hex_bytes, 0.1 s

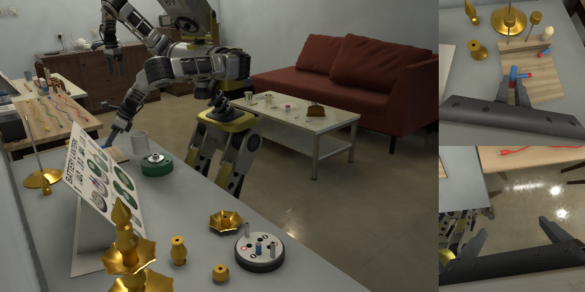R -543 339 1755, 0 100 0, -66 0 75, 110. L -468 517 1257, -58 80 -16, -19 6 98, 13. Base. Camera 614, -2 41 91, 100 6 0

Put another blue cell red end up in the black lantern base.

80080080080080080000074A7716EA7F775C869FFF800800800
